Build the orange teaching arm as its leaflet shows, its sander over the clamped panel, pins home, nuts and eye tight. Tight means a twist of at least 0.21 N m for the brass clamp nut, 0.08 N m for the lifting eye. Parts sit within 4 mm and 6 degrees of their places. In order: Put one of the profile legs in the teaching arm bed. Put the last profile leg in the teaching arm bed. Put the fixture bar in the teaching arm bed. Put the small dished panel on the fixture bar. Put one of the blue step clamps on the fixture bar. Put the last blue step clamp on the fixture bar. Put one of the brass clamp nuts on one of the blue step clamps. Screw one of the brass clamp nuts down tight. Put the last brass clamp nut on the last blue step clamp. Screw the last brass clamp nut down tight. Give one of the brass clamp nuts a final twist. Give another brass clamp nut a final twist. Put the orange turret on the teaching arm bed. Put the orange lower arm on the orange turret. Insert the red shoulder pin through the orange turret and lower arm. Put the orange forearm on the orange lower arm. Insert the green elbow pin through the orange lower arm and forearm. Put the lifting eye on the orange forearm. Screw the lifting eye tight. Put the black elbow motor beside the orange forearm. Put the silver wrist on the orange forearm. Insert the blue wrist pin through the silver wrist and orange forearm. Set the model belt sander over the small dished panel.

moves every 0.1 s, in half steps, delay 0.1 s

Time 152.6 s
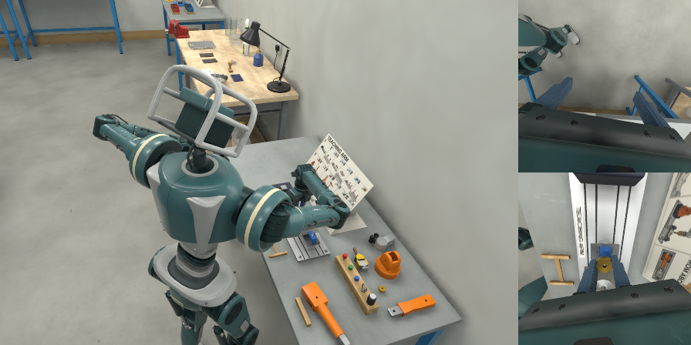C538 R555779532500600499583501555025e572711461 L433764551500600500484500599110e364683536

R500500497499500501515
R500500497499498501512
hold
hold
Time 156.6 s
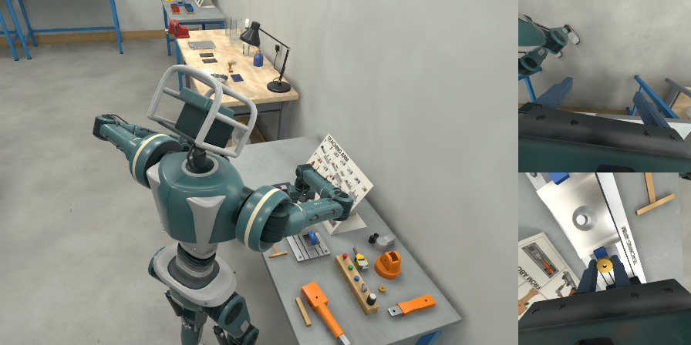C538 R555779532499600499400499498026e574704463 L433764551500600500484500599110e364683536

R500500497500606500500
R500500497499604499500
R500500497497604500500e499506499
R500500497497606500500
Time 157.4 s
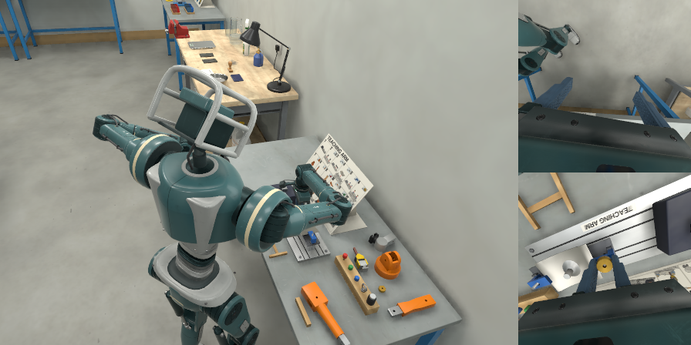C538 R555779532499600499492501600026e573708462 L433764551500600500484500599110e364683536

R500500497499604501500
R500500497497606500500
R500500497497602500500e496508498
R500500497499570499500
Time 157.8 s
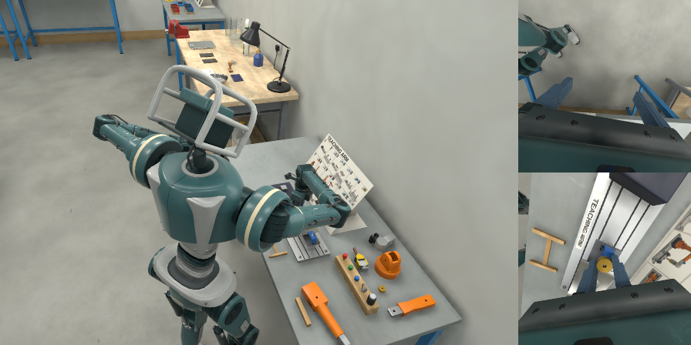C538 R555779532499600499562502578026e572710461 L433764551500600500484500599110e364683536

R500500497500532500500
hold
hold
R500500500500500500500
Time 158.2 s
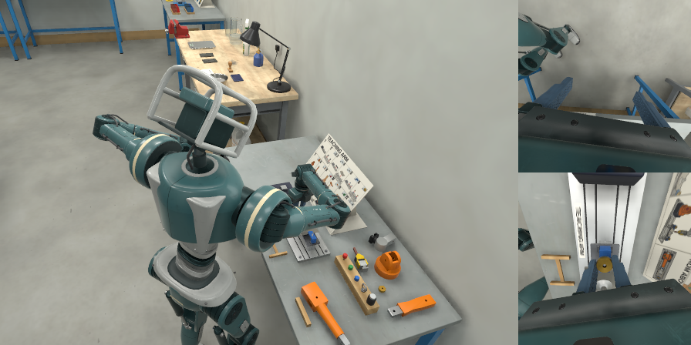C538 R555779532499600499584501555026e572710461 L433764551500600500484500599110e364683536

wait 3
R500500497500500500517
R500498497
R501482499
R506466495500498500512
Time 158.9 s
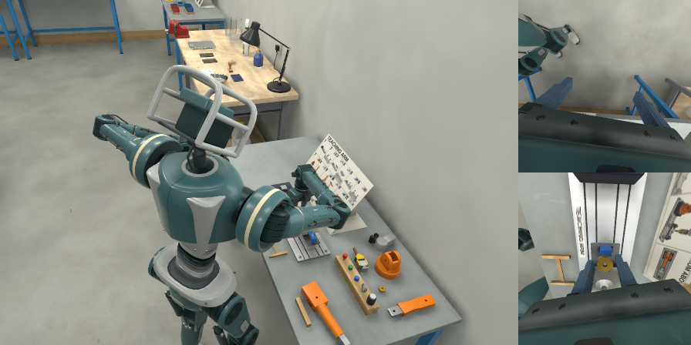C538 R555779532499600499584501555042e572710461 L433764551500600500484500599110e364683536

R526462472500486500500
R551470446500472500500
R566480433500454500500
R567492431500440500500
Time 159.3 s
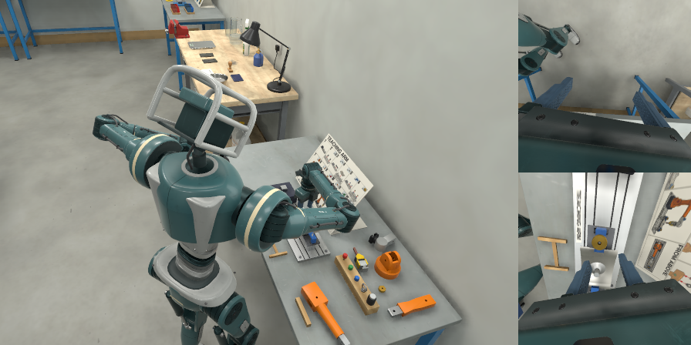C538 R563772525499600499575501566049e578707454 L433764551500600500484500599110e364683536

R564502434500434500500e536478433
R564508434500432500500
R563508435500430500500
R561508434499430501500
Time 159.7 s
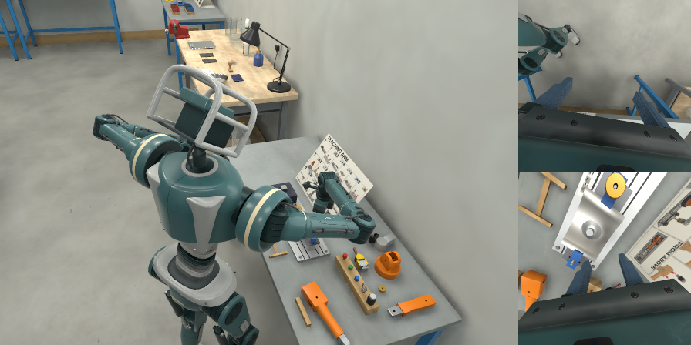C538 R576772511499600500537501593049e586703440 L433764551500600500484500599110e364683536

R561508434499432499500
R561508434499432499500
R560508435500432500500
R561508437500434500500
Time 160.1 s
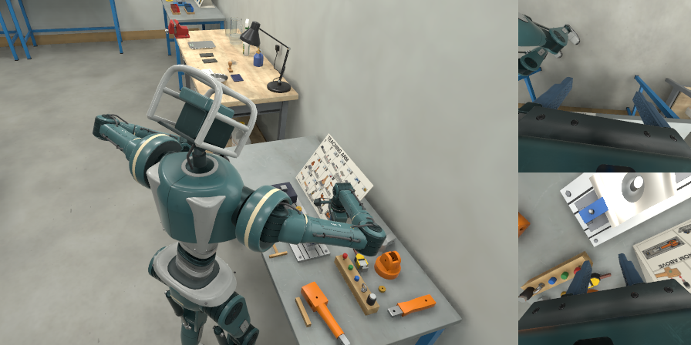C538 R589774497499600499488501599049e589701426 L433764551500600500484500599110e364683536

R560508438500436500500
R560506438499434499500e504480452
R560506438499434499500e503480456
R558506439500436500500e501484460
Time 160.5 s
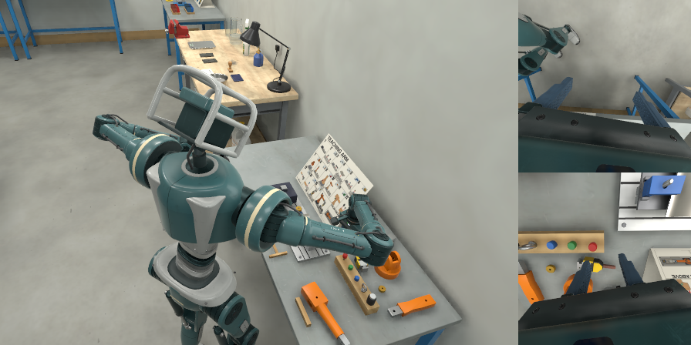C538 R601776484500600499444501583049e591697415 L433764551500600500484500599110e364683536

R557508438500436500500
R557508441500438500500
R557508441499438499500
R557510441499438499500
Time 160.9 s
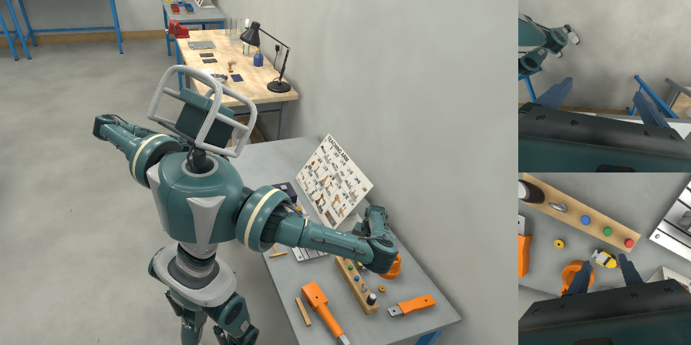C538 R613777471499600499413499550049e590694407 L433764551500600500484500599110e364683536

R555514442500438500500
R553520445500440500500
R551528446500440500500
R548540449499442499500
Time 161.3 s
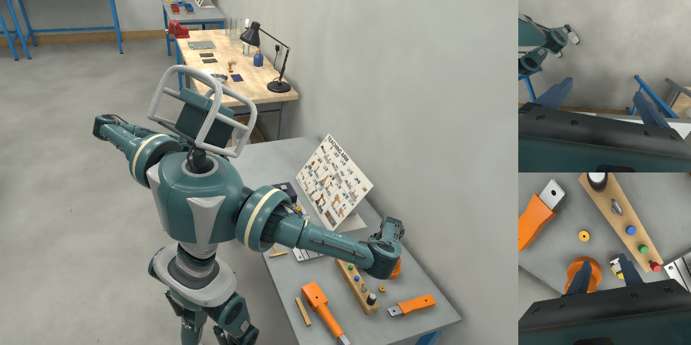C538 R625781460499600499400499508049e590694402 L433764551500600500484500599110e364683536

R542556455499452499500
R532570464500464500500
R520564478501478499500
R509544492
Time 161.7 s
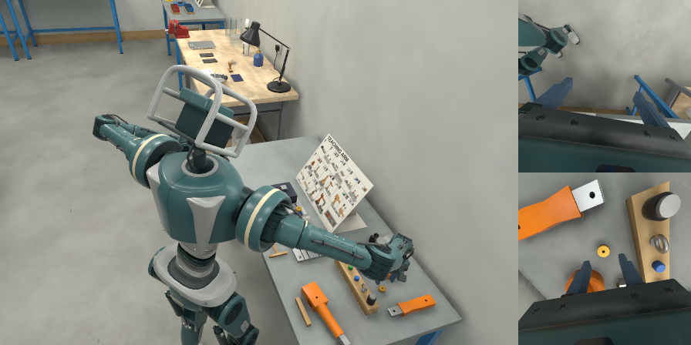C538 R633793451499600499403499477049e589698403 L433764551500600500484500599110e364683536

R503520500
R501508501
hold
hold
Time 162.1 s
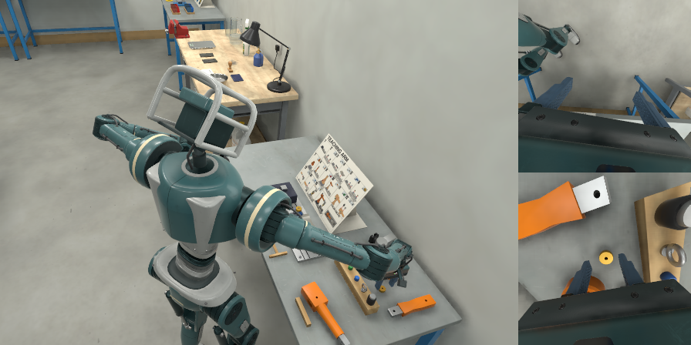C538 R633797450500600500403500475049e588702406 L433764551500600500484500599110e364683536

hold
R497514500
R496528501e500510514
R496534501e499512520
R499524501500502500500
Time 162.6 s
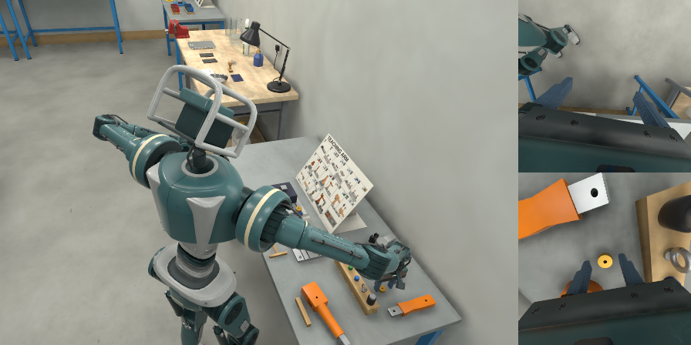C538 R633801450500600500403500475049e588703407 L433764551500600500484500599110e364683536

R499514499
hold
hold
R500500500500500500460
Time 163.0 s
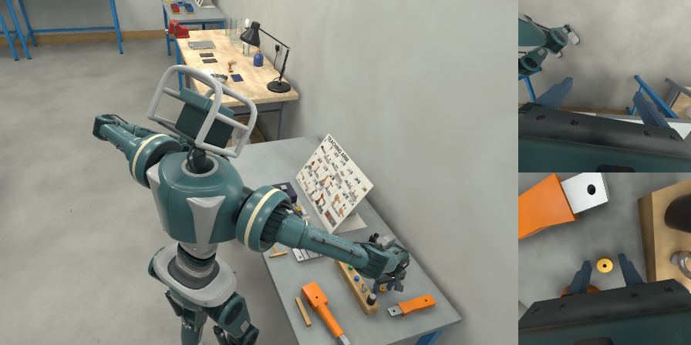C538 R633804450500600500403500476049e588704409 L433764551500600500484500599110e364683536

R500500500500500500460
R500500500500500500460
R500500500500500500465
hold
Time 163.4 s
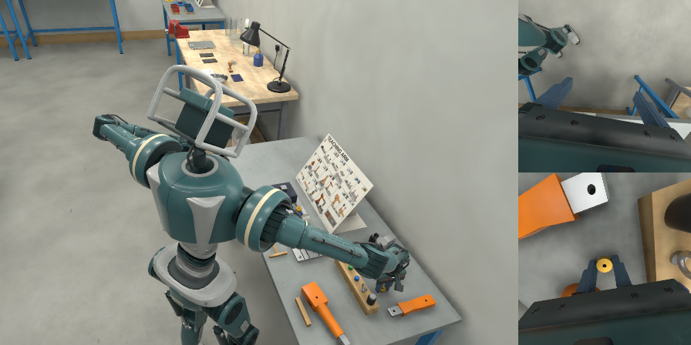C538 R633804450500600500403500476027e588704409 L433764551500600500484500599110e364683536

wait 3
R497484503
R493468507500496500500
R480452516500482500500
R464448526500464500500
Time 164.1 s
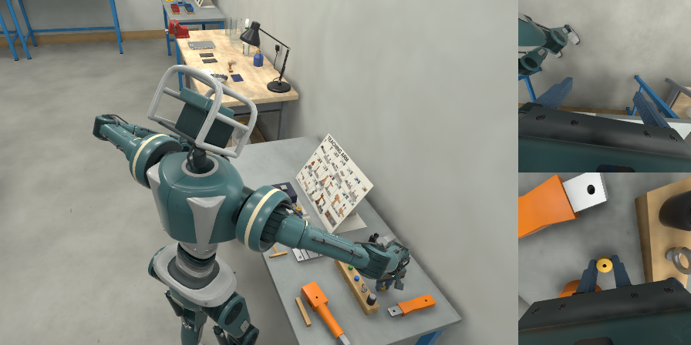C538 R632801451500600500403500475027e588702407 L433764551500600500484500599110e364683536

R455454531500450500500
R454464533500440500500
R454470535500436500500
R451474535499434501500
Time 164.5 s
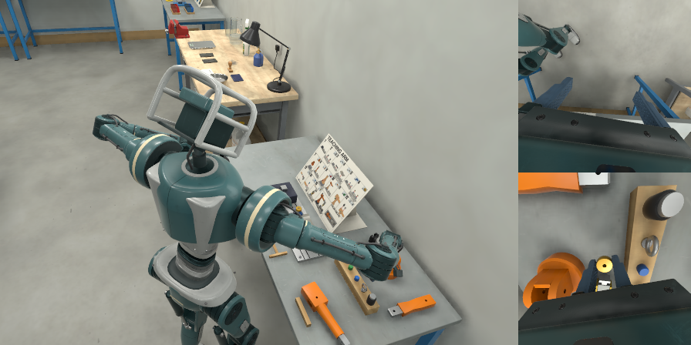C538 R624791457500600500416500445027e589697403 L433764551500600500484500599110e364683536

R451476535499436501500
R449478537500436500500
R449478537501436499500
R448480538501434501500e504492510
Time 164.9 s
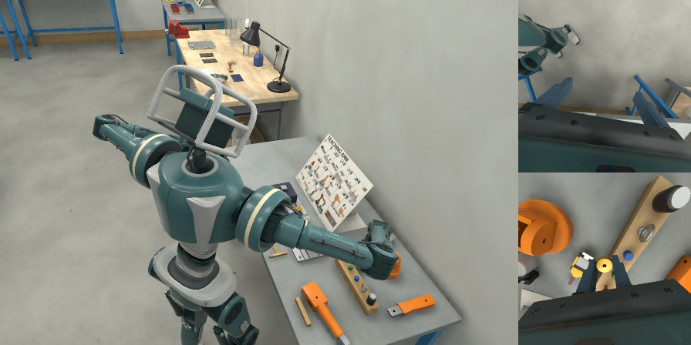C538 R614786464500600499451499413027e589696402 L433764551500600500484500599110e364683536

R449480537500436500500e505494517
R449480537500436500500e504496516
R448482535500436500500e504498519
R448482535500436500500
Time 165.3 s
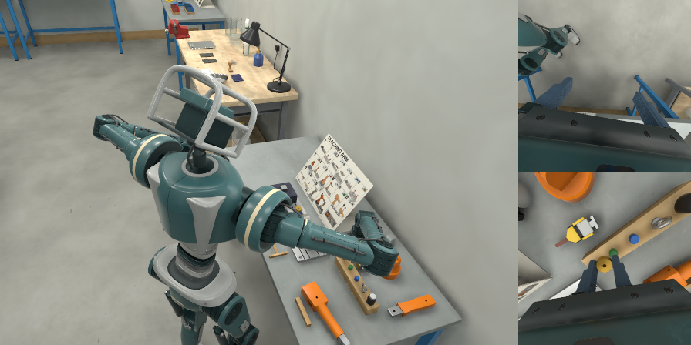C538 R603782472500600500496500400027e590694405 L433764551500600500484500599110e364683536

R449480537500436500500
R451480535500436500500
R449480537500436500500
R449480537500436500500
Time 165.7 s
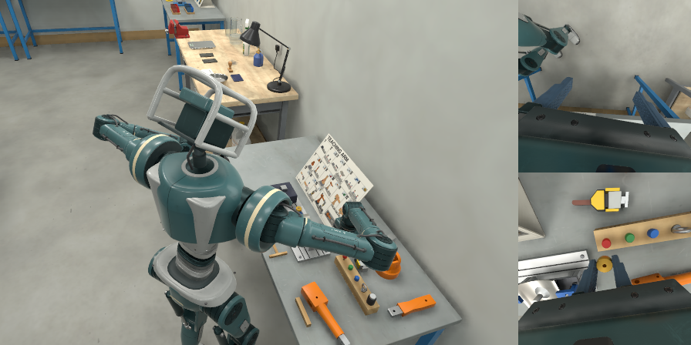C538 R592778479500600500542500409027e591695409 L433764551500600500484500599110e364683536

R448482538500436500500
R449482537501436499500
R449484537501436499500
R449486537500438500500
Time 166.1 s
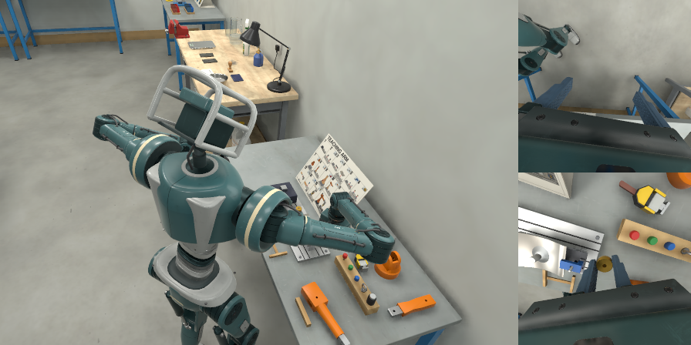C538 R582774487500600500579500438027e591695416 L433764551500600500484500599110e364683536

R445490538500444500500e499498548
R445494538500454500500
R457504530500474500500
R473512520500488500500
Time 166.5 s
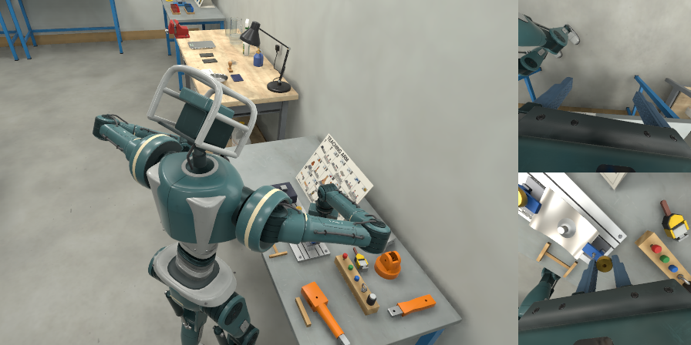C538 R569772496500600501597500477027e591696427 L433764551500600500484500599110e364683536

R488512508
hold
hold
hold
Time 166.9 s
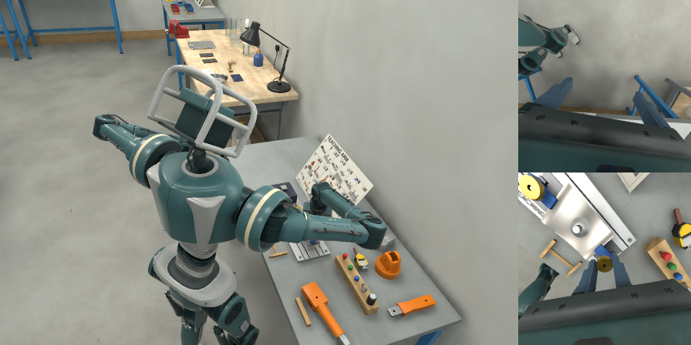C538 R567773498500600501598500479027e590697429 L433764551500600500484500599110e364683536

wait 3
R501502499
R502506496497500500500
R500508494
R499510499
R500512500
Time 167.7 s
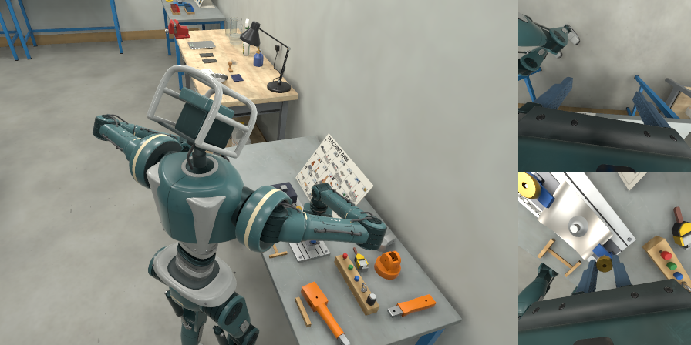C538 R567774497500600499598500479027e590697429 L433764551500600500484500599110e364683536

R500512500
R500510500
R500510500
R500512500
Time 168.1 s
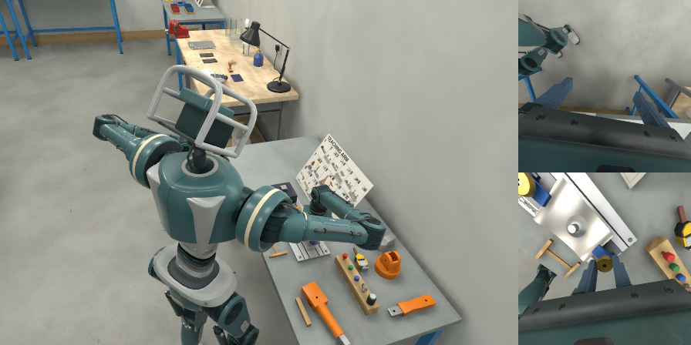C538 R567777497500600499598500479027e590698429 L433764551500600500484500599110e364683536

R500512500
R500508500
R500500500
hold
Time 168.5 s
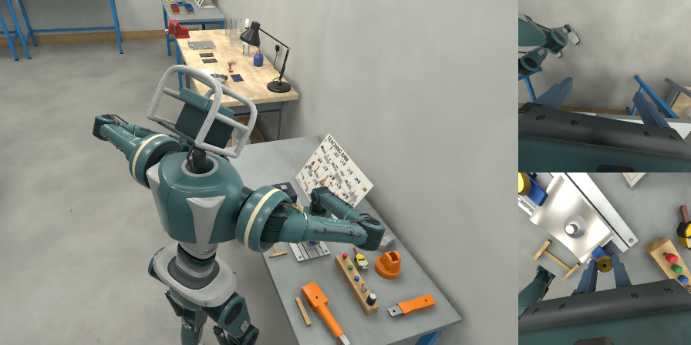C538 R567778497500600499598500479027e589699429 L433764551500600500484500599110e364683536

hold
hold
hold
hold
R500500503501548499500
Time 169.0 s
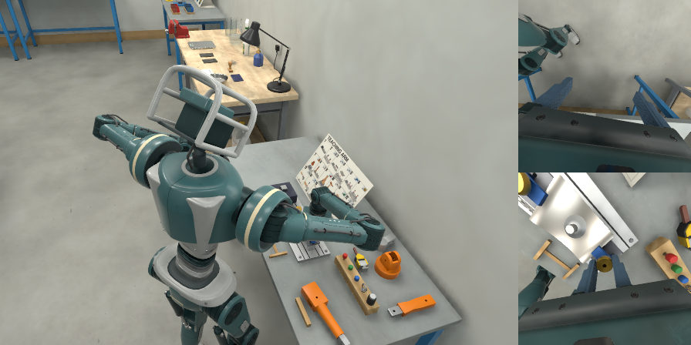C538 R567778497500600499598500479027e590699429 L433764551500600500484500599110e364683536

R500502503501594499500
R501502501500614500500
R501502501500616500500
R501502501500614500500
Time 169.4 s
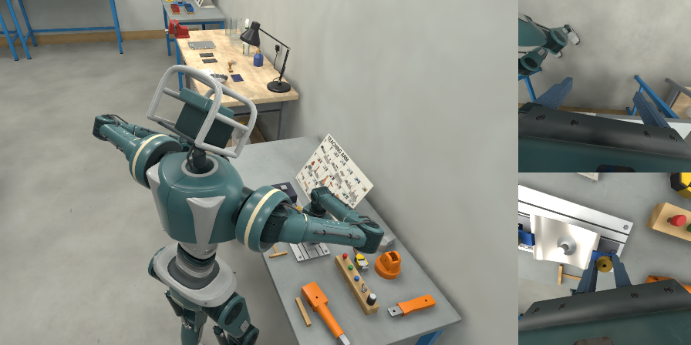C538 R567779497500600499567500426027e589701429 L433764551500600500484500599110e364683536

R501502501501616501500e497510497
R501502501501616501500
R501502501501616501500
R501502501501616499500
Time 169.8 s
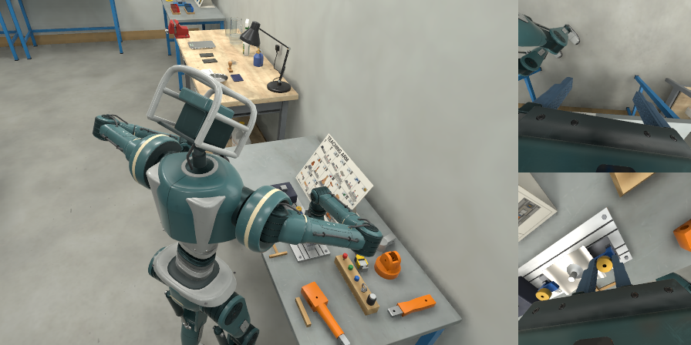C538 R567779497500600499490499401027e588704428 L433764551500600500484500599110e364683536

R501502501500616500500
R500502500501614501500e496510496
R500502500503614500500
R500502500501616501500
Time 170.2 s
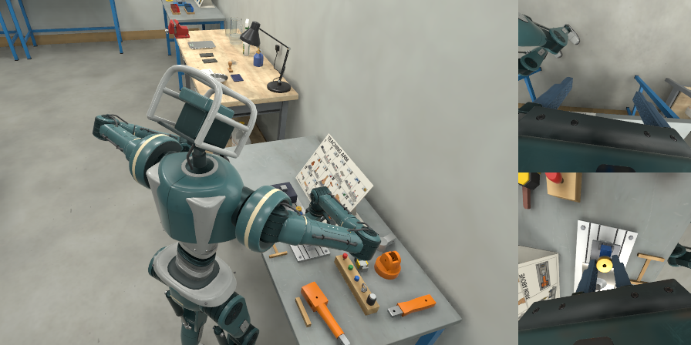C538 R567779497500600499420500440027e587707427 L433764551500600500484500599110e364683536

R500502500500616500500
R500502500500616500500
R500502500501616501500e496512496
R500502500501614501500
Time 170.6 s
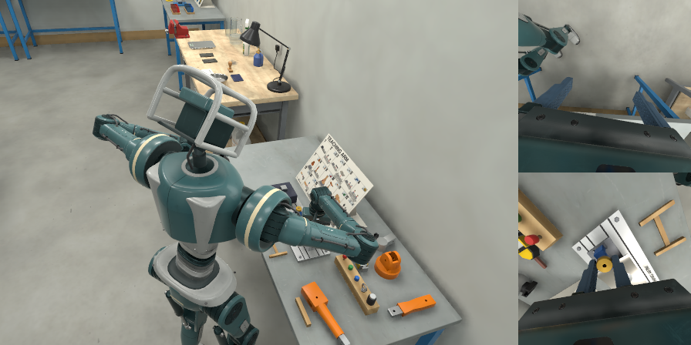C538 R567779497500600499402500519027e586710426 L433764551500600500484500599110e364683536

R500502500501616501500
R500502500501616501500
R500502500501616501500
R500502500501614501500
